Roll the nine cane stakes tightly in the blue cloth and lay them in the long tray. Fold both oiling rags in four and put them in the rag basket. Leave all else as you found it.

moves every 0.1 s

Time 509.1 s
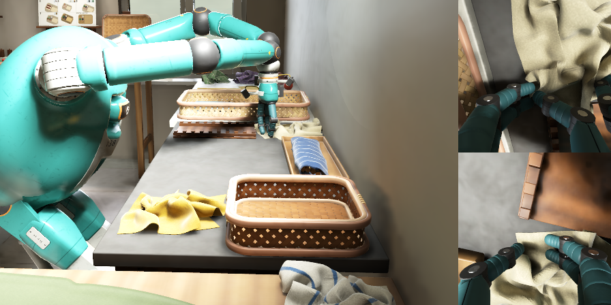C516 R528592637501600496476504597028t500477646i512521646m488522646e481530581 L531586670502600508476509403000t500506643i512492646m488492646e477513715

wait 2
R501502499t500502500i500499500m500499500
R501502498t500506498i500496499m500496499
R501502498t500502499i500499500m500499500
R501502498t500508498i500494499m500494499
R501501497t500499501i500501501m500501501
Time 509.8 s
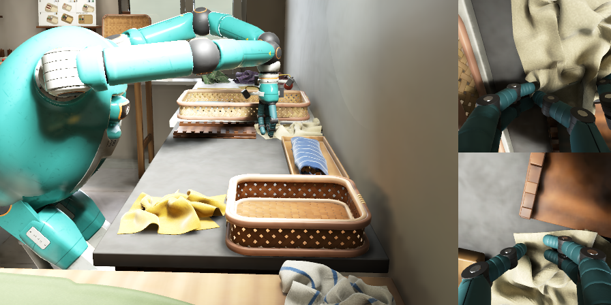C516 R529593637501600496476504597021t500481644i512519646m488520646e481530581 L531586670502600508476509403000t500506643i512492646m488492646e477513715

Rt500504499i500497499m500497499
R500501498t500500501i500499501m500499501
R500502498t500502500i500499500m500498500
R500501498t500506498i500496499m500495499
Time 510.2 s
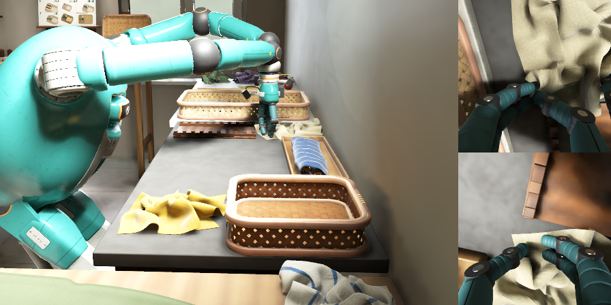C516 R529593636501600496476504597017t500483645i512517646m488518646e481530580 L531586670502600508476509403000t500506643i512492646m488492646e477513715

R501501498t500503501i500497501m500496501
R501501498t500501501m500497501
R500501498i500498502m500498501
Rt500503499i500498500m500498499
